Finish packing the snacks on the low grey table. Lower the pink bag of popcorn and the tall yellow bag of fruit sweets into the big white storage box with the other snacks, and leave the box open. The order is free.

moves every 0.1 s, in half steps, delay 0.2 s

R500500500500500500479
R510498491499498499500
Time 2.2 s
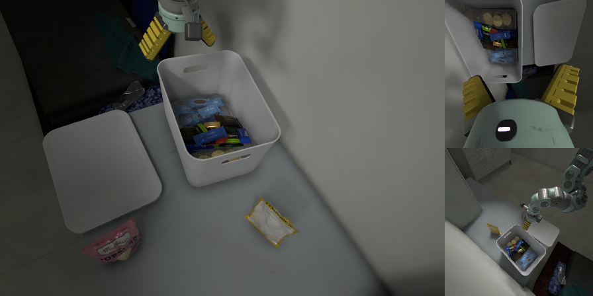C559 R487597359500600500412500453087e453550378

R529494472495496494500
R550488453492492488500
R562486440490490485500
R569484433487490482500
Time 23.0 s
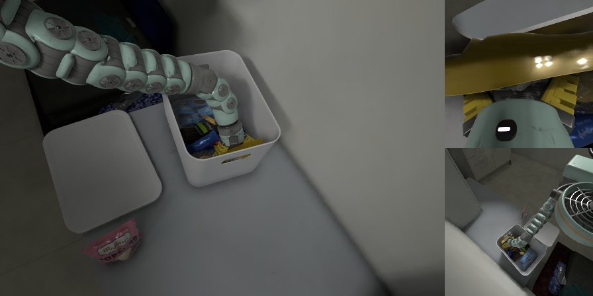C559 R534685348538579452409522465087e481620364

R501500499500500500490
R501500499500500500490
R500500500500500500490
R499500499500500500490
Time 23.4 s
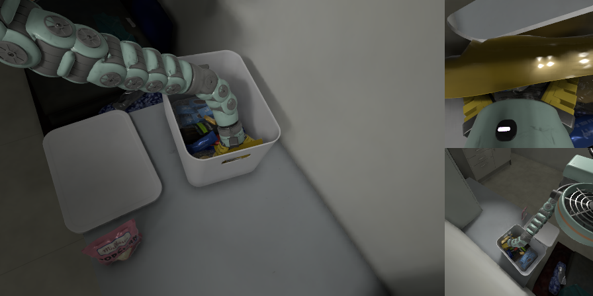C559 R534685348538580453409523466087e482620364

R500500500500500500490
R500500500500500500490
R501500501500500500490
R501500499500500500490
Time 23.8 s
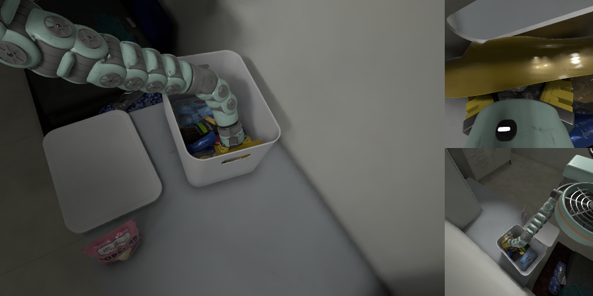C559 R534685348538580453409523466073e482620364

R501500499500500500490
R500500500500500500490
R500500500500500500490
R500500500500500500490
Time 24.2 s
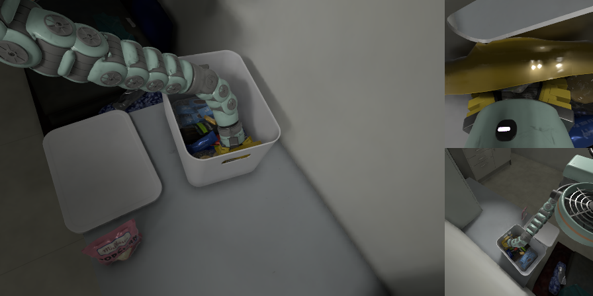C559 R534685348538580453409522466061e482619364

R501500499500500500490
R501500499500500500490
R500500500500500500490
R500500500500502500490
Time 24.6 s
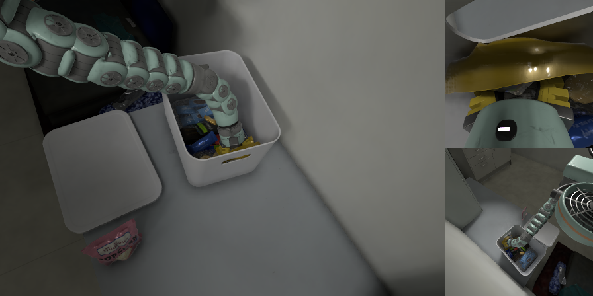C559 R534685348537580453409522465049e482619364

R500500500500500500490
R501498501500500500490
R501500499500500500490
R500500500500500500490
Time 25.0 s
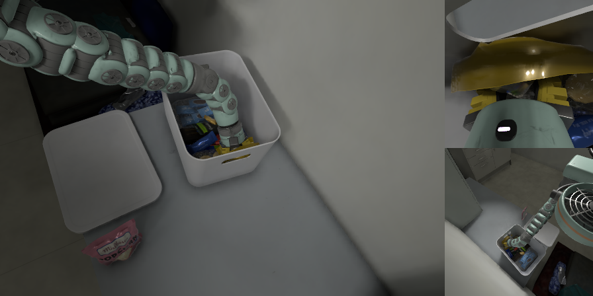C559 R534685348537580453409522466036e483619364

R501498501501500499490
R501498499501500499490
R500500500500500500490
R500500500500500500490
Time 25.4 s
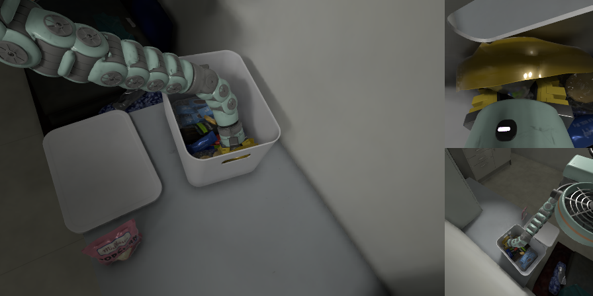C559 R534685348538580453409523466025e482619363

R501500501500500500490
R501500499500500500490
R500498500500500500491
R500500500500500500493
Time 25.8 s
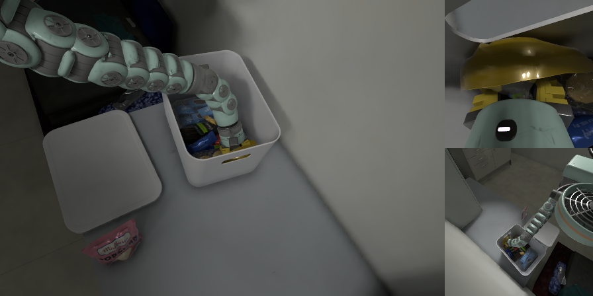C559 R534685348538580453409523465016e482619364

R501500499500500500494
R501498501500500500495
R500498500
hold
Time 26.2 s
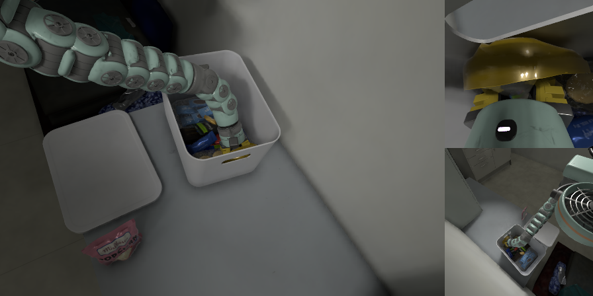C559 R534685348538580453409523465009e483619364

hold
hold
hold
hold
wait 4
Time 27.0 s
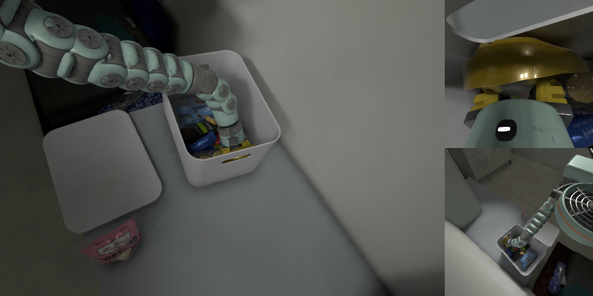C559 R534685348538580453409523465008e482619363

hold
hold
hold
hold
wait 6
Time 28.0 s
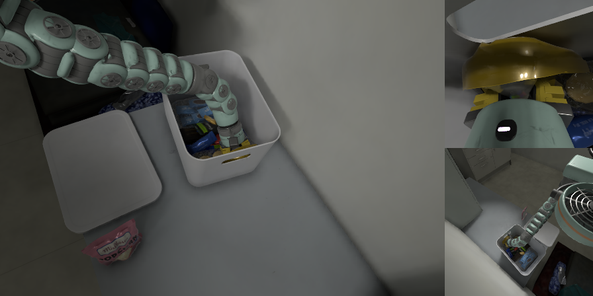C559 R534685348538580453409523465008e482619363

hold
hold
hold
hold
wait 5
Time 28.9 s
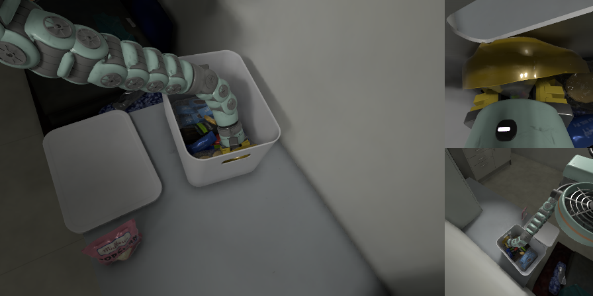C559 R534685348538580453409523465008e482619363

hold
hold
hold
hold
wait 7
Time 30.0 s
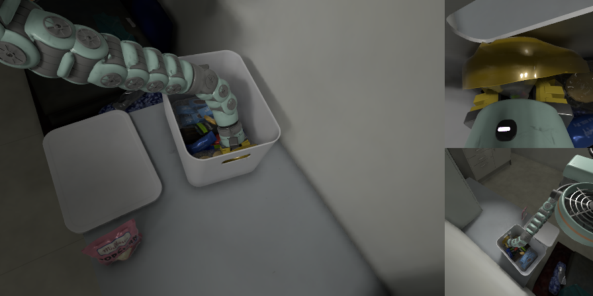C559 R534685348538580453409523465008e482619363

hold
hold
hold
hold
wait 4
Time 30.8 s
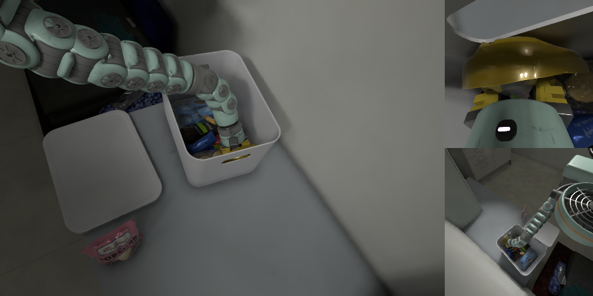C559 R534685348538580453409523465008e482619363

hold
hold
hold
hold
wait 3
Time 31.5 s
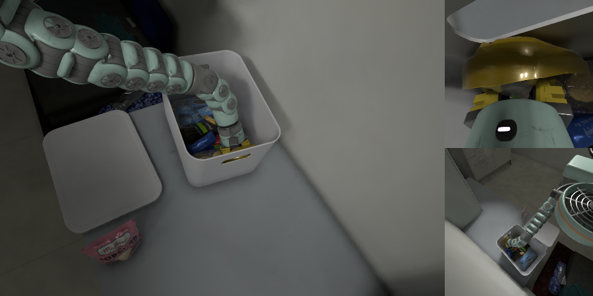C559 R534685348538580453409523465007e482619363

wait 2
R500490500e492504494
R500478500503500500500e481506485
R500468503504498499500e480502486
R500452506506498500500e472498495
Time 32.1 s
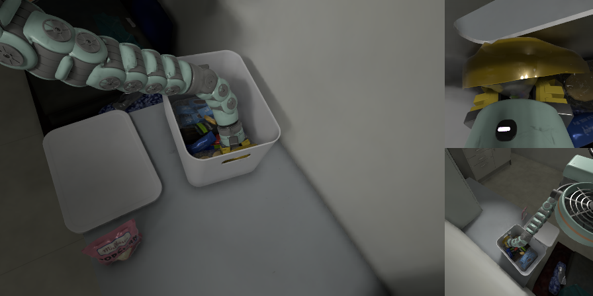C559 R534684348537580453409522466008e482619363

R498440510511496501500e467494502
R492428518517496501500
R489418526521494503500
R481422539527492506500
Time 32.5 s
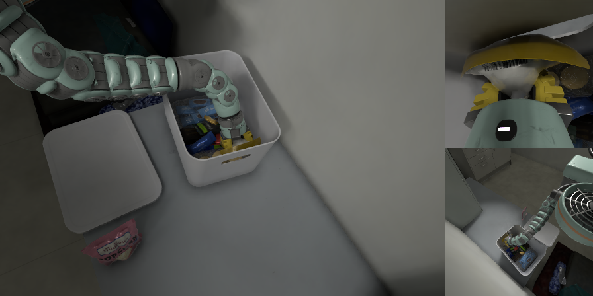C559 R532671351538584462410526466008e473618362

R477432552531490508500e478464533
R469452568532490509500e479478537
R465472582532490509500e481490536
R464486588529488509500
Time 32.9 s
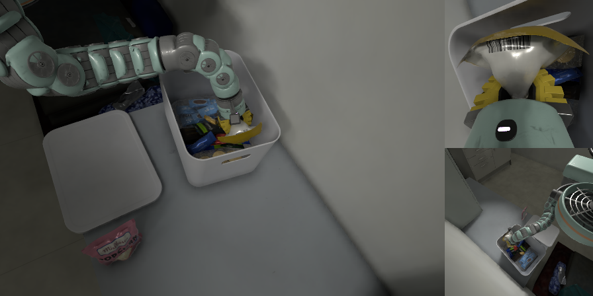C559 R528657359536592481410528467008e469612367

R463494591528488510500
R465504590529490509500
R464516583531490510500
R464534574529490512500
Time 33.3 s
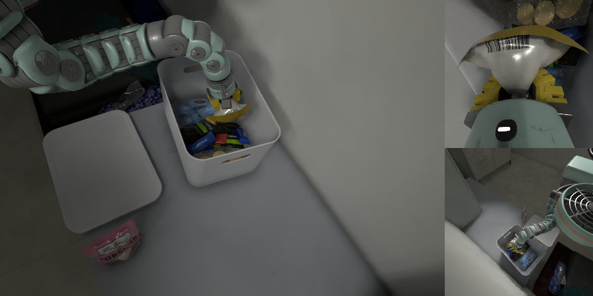C559 R519655377529595505410530467008e464609373

R468548566528490513500
R477562552526490511500
R484572536523492511500
R490568519518494508500
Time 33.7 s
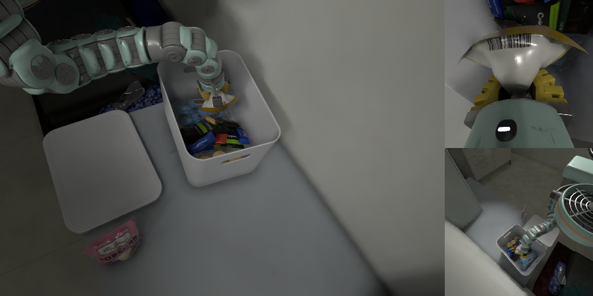C559 R512663393520594528410529466008e461612374

R494556508512496505500
R498546504508498503500
R499544501505498503540e506536486
R500532497503500500540
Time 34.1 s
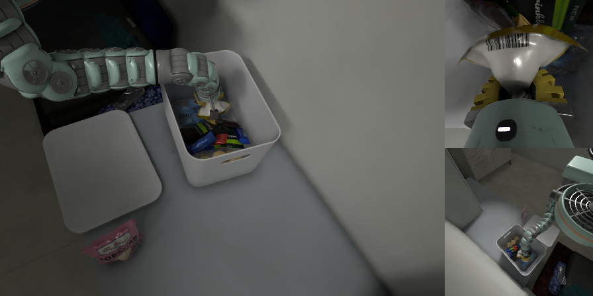C559 R510678397512591540410527466008e465621365

R503518497500500497540
R499512499500500500540
R500504500500500500540
R500502500500500500540
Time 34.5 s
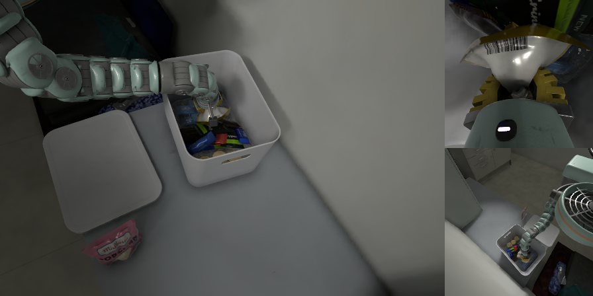C559 R510683397512590541410528466024e466625364

R499500499500500500540
R499500499500500500535
hold
hold
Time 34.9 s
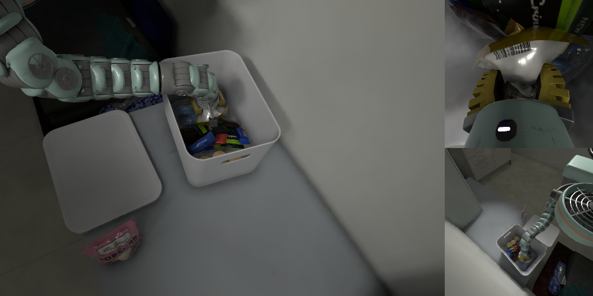C559 R510683397512590541410528467058e466625364

hold
hold
hold
hold
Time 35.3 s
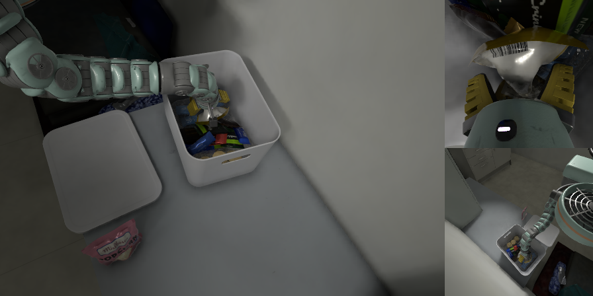C559 R510683397513590541410528466081e466625364

hold
hold
hold
hold
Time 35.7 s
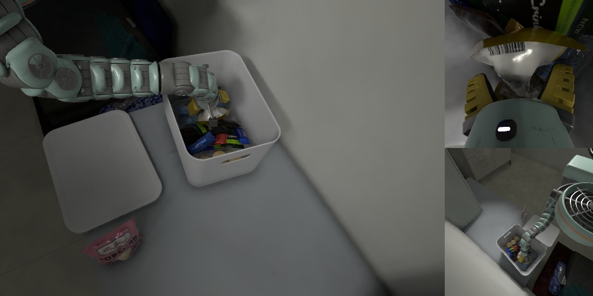C559 R510683397512590541410528466081e466625364

hold
hold
hold
hold
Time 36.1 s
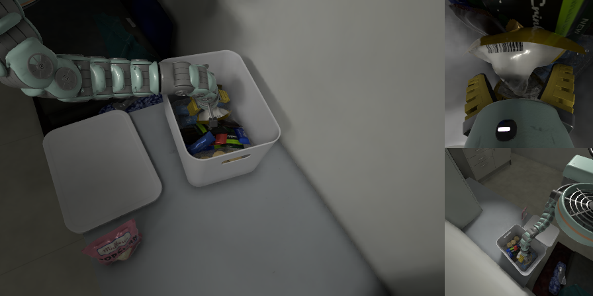C559 R510683397513590541410528466081e466625364

hold
hold
hold
hold
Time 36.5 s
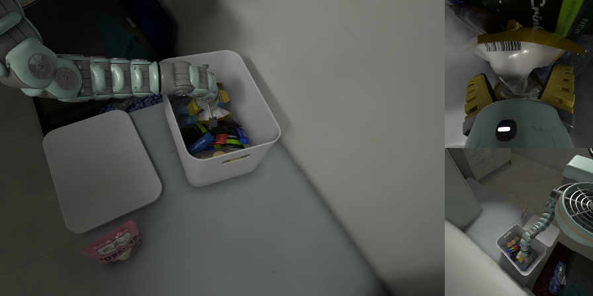C559 R510683397512590541410528466081e466625364

hold
hold
hold
hold
hold
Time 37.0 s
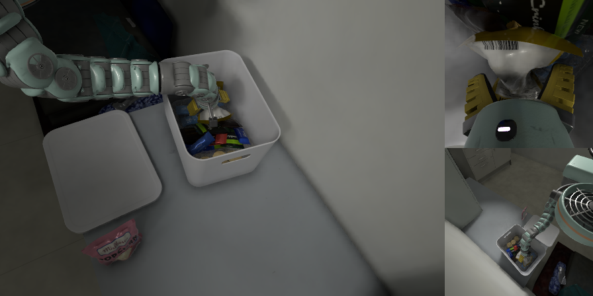C559 R510683397512590541410528466081e466625364

R498476491
R494452481
R493440474497502500500
R493434471494504500500
R492430464487512498500
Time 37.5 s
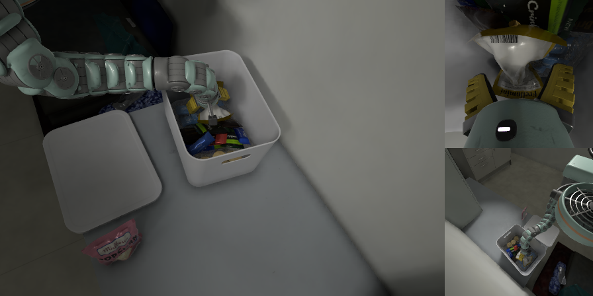C559 R509677394513590541410528467081e463624366

R491426457482522497486
R490424447479528497500
R491422436476530497500
R492424427478532496500e491456524
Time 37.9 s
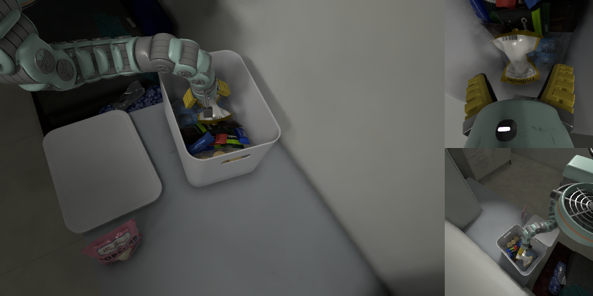C559 R506659383520594528406526477080e457615374

R488428423479532497500e494452521
R481438415480532499500e501458513
R480444408482534497500e502462506
R473460403482534500500e503464500
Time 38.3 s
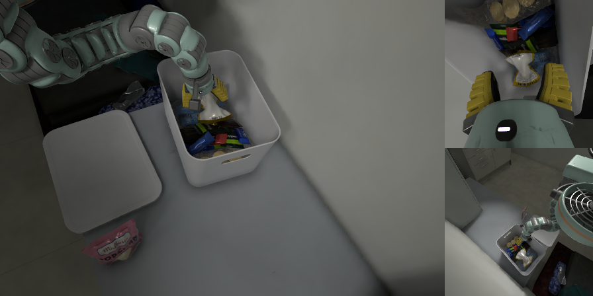C559 R504645369526596510404527493068e455608378

R468474400483534505500e509476489
R459490400487536509500e510486481
R455502401491536511500e514498471
R449514403492536512500e518506463
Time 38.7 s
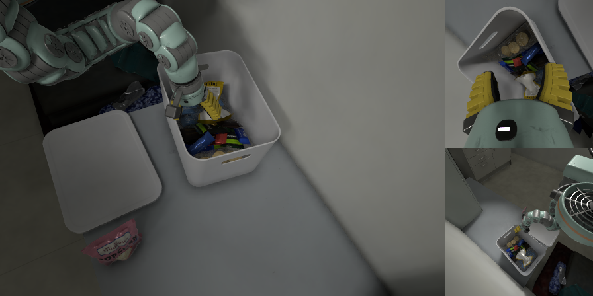C559 R498638348525596492404526514068e456601378

R446522406494534514500e515514457
R442526410496534514500e514512453
R440526411499536514500e516514446
R439526413502536514500
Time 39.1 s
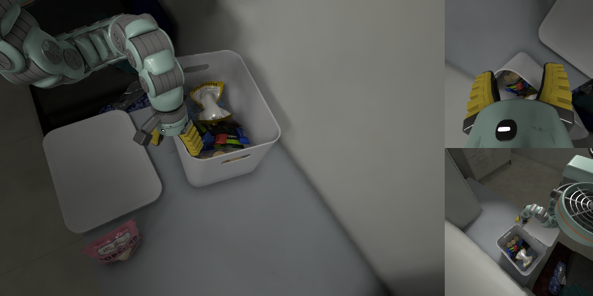C559 R486642327512598483409518538068e459602370

R437524414502534511500
R434520414502534511500e513514424
R434520417503534513500e510504424
R437520420502532511500e505512421
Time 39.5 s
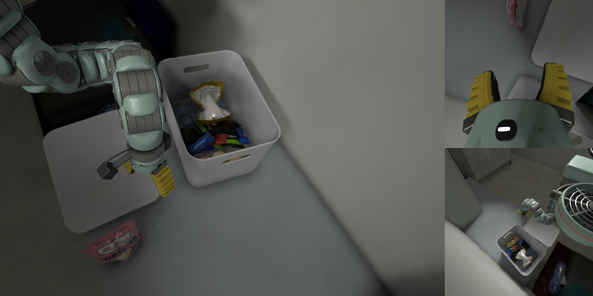C559 R471648306496599483423508563068e463607352

R439518426501530510500e499518423
R447514440501524507500
R462510457501518507500
R479506476501510504500
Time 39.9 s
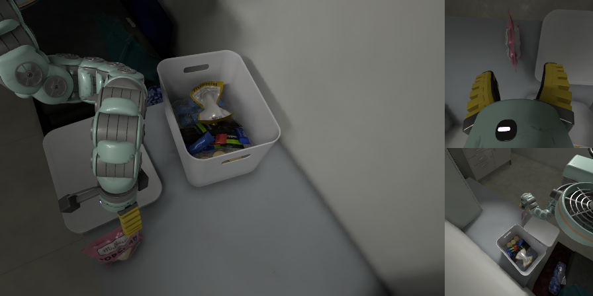C559 R459651291486598487437502578068e464609339

hold
hold
hold
R498524491
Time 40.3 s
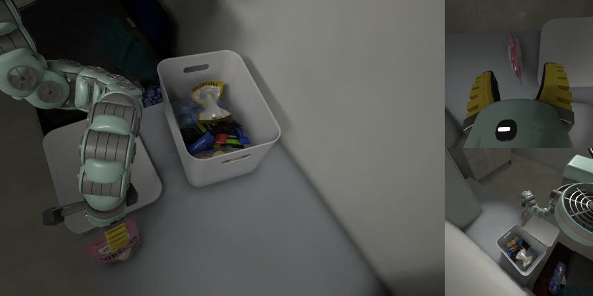C559 R456653287483598488442500582068e463611332

R494552481499498501500
R494568484
R498572494499498499460
R501568499499498499460
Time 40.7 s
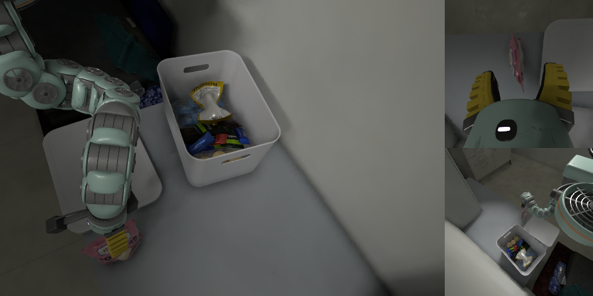C559 R455660284482598488442500581068e462614331

R501560501499500499460e481536503
R500552500e483532502
R499544499499500499460
R501526501501500499460
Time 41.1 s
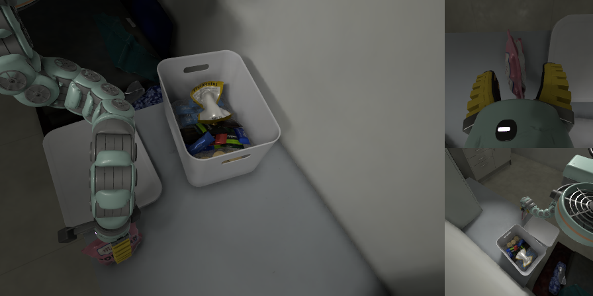C559 R455674284483598488441500581063e458622331

R501508501500500500461
hold
hold
hold
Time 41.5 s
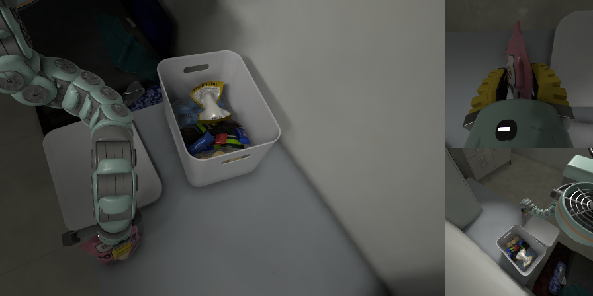C559 R455679284483598488441500581030e456625330

R500500500500500500492
R500500500500500500495
hold
hold
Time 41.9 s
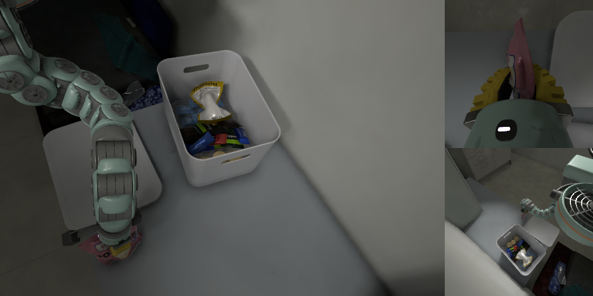C559 R455679284483598488441500581013e456625330

R501476499500496497500
R506452500498492494500
R521430506494486490500
R536416516491480484500
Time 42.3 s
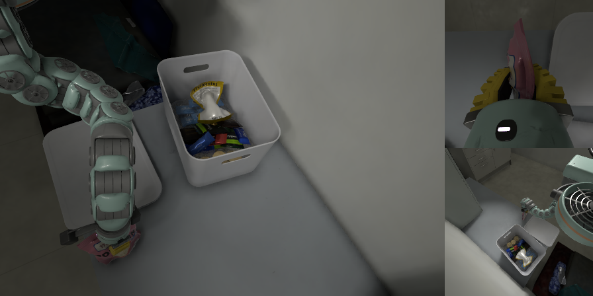C559 R455675284485598487440501580014e456624331

R550410523491478484496
R558412526491478487509
R565414531492480488500
R566414532492482488500e532442539
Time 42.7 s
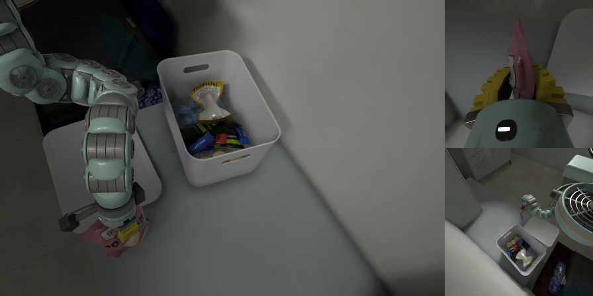C559 R463657288498598479430513570014e460615337

R566418538494482490500e530434546
R567422542494482490500e526442544
R567424548494482490500e523450541
R565428552494482490500
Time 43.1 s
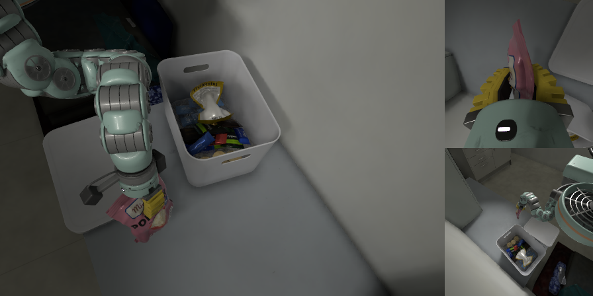C559 R477639295510596474423524559015e466603346

R563434562495480488496
R561438572494478487500
R555450583494474487500
R548462591495472486500
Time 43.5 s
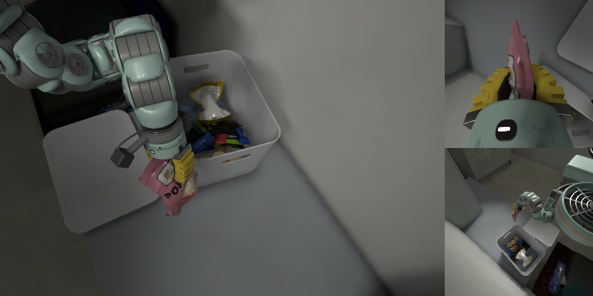C559 R491624308522594472417533546015e469593356

R541478597497472487500
R535490603497472484500
R532504605497470484500
R529516605497468484500
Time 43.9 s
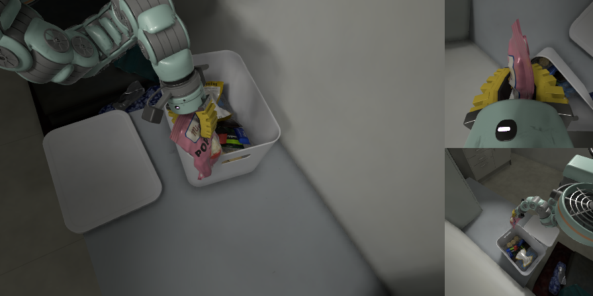C559 R501617328537589475414543527014e465588371

R535526600494468484500
R541536589493468483500
R548550572491466484500
R549566558490466485500e494604484
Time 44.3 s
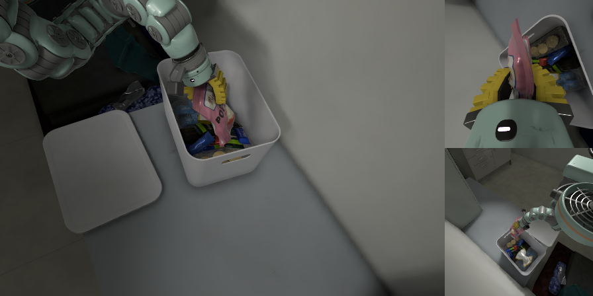C559 R508621350552583483416554504014e453591383

R542586538491470487500e495616470
R533600525491472487500e482596468
R516592512495480491500
R507574505498488491500
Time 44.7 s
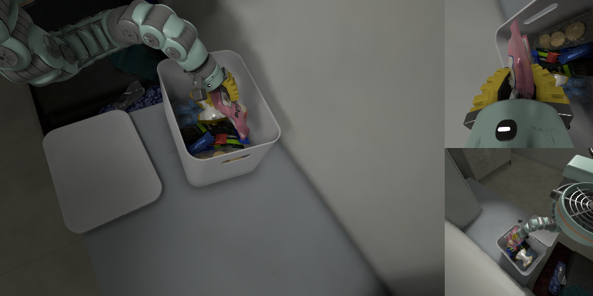C559 R517637361564577490423561481014e449608381

R503562500498492494500
R500550497499496499536
R500536494
R502520496
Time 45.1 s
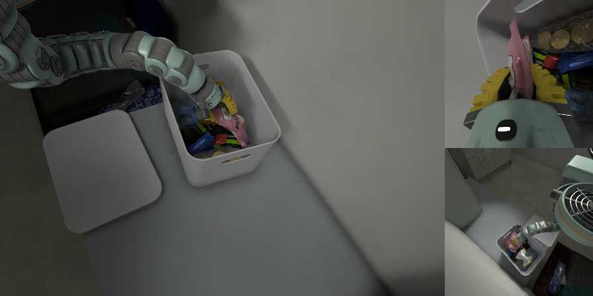C559 R519652363568573494428564474014e445619377

R500508497
hold
hold
hold
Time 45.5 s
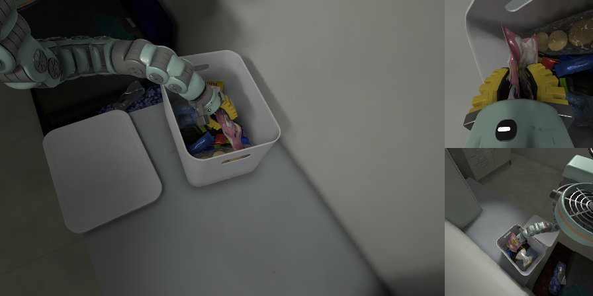C559 R519656362568573494428564473028e444622376

hold
hold
hold
hold
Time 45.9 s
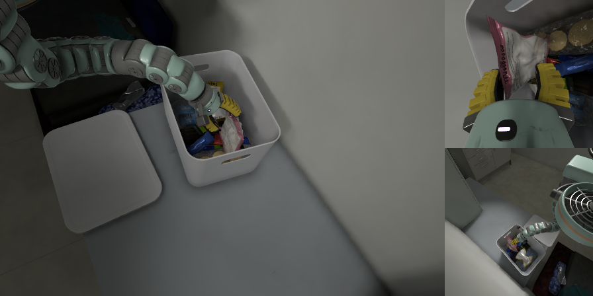C559 R519656362568573494428564473052e444622376

hold
hold
R483482502e486498505
R464460505e471490512
